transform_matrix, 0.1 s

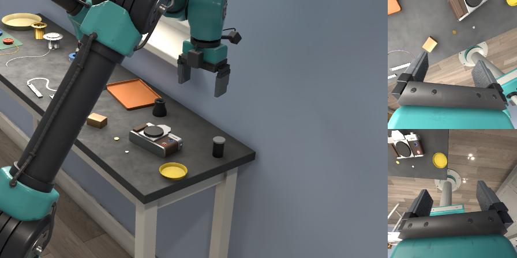R 618 -208 285, 0 0 -100, 0 -100 0, 94. L 633 132 179, 6 -20 -98, -75 -65 9, 94. Camera -547 -959 945, 73 48 -49, 58 -81 7
right matrix: 1.000 0.000 0.000 0.618 0.000 -1.000 -0.001 -0.208 0.000 0.001 -1.000 0.285; gripper: 0.094
left matrix: 0.654 -0.754 0.062 0.633 -0.731 -0.651 -0.202 0.132 0.193 0.087 -0.977 0.179; gripper: 0.094

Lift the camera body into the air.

right matrix: 1.000 0.000 0.000 0.618 0.000 -1.000 0.000 -0.208 0.000 0.000 -1.000 0.285
left matrix: 0.532 -0.844 0.063 0.649 -0.812 -0.530 -0.245 0.109 0.240 0.079 -0.968 0.167
